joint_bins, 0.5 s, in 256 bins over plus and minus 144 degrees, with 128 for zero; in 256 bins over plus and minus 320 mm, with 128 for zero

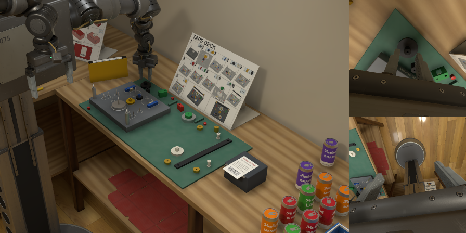R joints 130 7 -86 128 -69 35 -141, 316 -30 534, 0 0 -100, 0 -100 0, 110. L joints -28 74 -108 58 45 9 40, -144 723 59, -1 0 -100, 91 42 -1, 33. Torso joints 927. Base. Camera 1506 -687 1335, -59 57 -57, 70 72 0

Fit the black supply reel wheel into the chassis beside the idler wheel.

128 128 128 128 128 128 128 255 128 125 129 123 126 129 130 65 128 128 128 128
